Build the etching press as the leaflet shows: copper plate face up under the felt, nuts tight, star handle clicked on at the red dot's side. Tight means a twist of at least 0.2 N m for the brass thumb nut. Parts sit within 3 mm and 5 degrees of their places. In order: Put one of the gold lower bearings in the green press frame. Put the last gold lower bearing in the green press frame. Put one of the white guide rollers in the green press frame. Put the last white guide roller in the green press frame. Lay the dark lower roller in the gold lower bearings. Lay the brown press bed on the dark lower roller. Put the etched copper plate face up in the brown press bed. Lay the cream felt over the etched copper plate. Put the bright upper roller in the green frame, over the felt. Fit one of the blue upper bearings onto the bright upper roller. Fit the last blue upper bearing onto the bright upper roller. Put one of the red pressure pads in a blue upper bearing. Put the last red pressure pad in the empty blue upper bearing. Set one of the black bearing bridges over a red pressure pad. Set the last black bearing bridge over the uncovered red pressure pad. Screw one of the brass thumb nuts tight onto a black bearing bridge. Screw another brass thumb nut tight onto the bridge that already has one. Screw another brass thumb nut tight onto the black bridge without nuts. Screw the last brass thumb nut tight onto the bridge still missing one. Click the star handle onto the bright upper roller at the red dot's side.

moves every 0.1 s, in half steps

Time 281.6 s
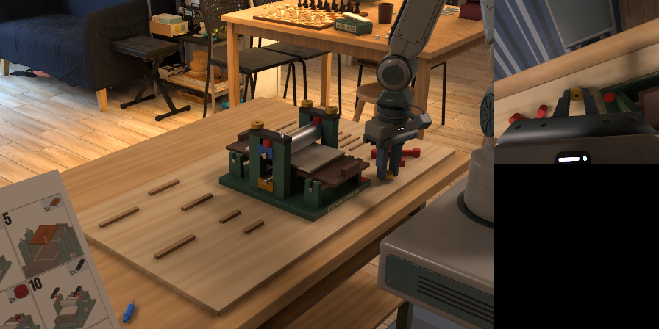C525 R573650547500600500416500446024e600511527

R489428494500480500500
R474422488500462500500
R459424485500440498500
R448432479500424498500
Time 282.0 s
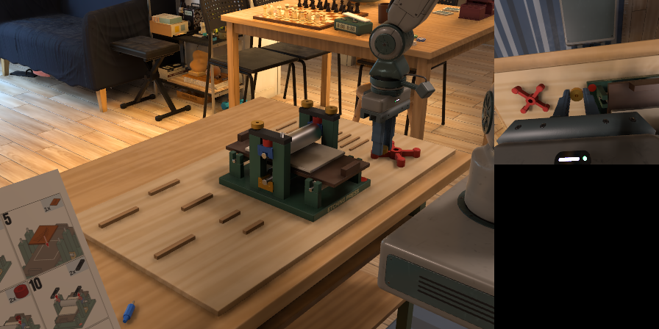C525 R569635545500600501431501427024e607504516

R441446476500416500500e519484470
R439456476498412500500
R441466476498412500500
R439472476500412500500
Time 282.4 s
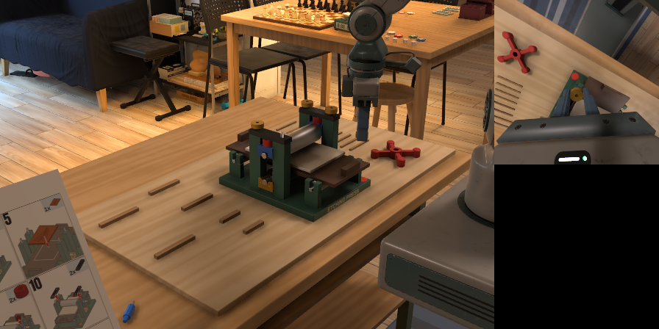C525 R557625540501600500485500401024e610502513

R439476476500412500500
R439478476500410500500e506514525
R441478478498412500500
R441478478500412500500
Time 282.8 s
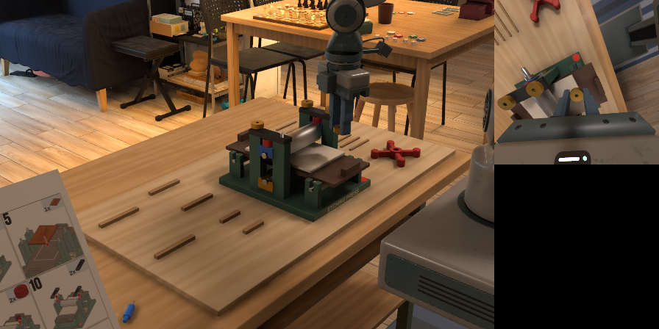C525 R544619535501600500552499414024e610505518

R441478476500412500500
R439478474500410500500
R439478476500412500500e490534546
R441478478500412500500e484538549
